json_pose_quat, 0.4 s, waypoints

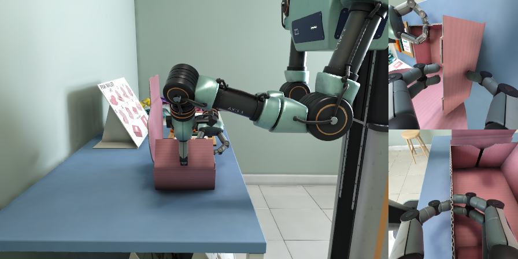R 384 -44 57, 1 77 -64, 100 0 1, 0, tips 0 -9 128, 12 6 129, -12 6 130. L 466 102 122, 0 -58 -81, -1 81 -58, 44, tips 0 31 130, 12 -30 130, -12 -30 131. Base. Camera 434 872 373, 1 -97 -24, -100 -1 0
{"right": {"position": [0.384, -0.044, 0.057], "rotation": [0.296, -0.637, -0.643, -0.305], "gripper": 0.000, "thumb": [0.000, -0.009, 0.128], "index": [0.012, 0.006, 0.129], "middle": [-0.012, 0.006, 0.130]}, "left": {"position": [0.466, 0.102, 0.122], "rotation": [0.001, 0.003, -0.953, 0.304], "gripper": 0.044, "thumb": [0.000, 0.031, 0.130], "index": [0.012, -0.030, 0.130], "middle": [-0.012, -0.030, 0.131]}, "base": [0.000, 0.000, 0.000]}

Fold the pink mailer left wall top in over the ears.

{"right": {"position": [0.382, -0.045, 0.049], "rotation": [0.298, -0.639, -0.643, -0.299], "thumb": [0.000, 0.008, 0.116], "index": [0.012, -0.008, 0.121], "middle": [-0.012, -0.009, 0.121]}, "left": {"position": [0.468, 0.038, 0.135], "rotation": [0.000, 0.003, -0.928, 0.372], "gripper": 0.043, "thumb": [0.000, 0.030, 0.129]}}
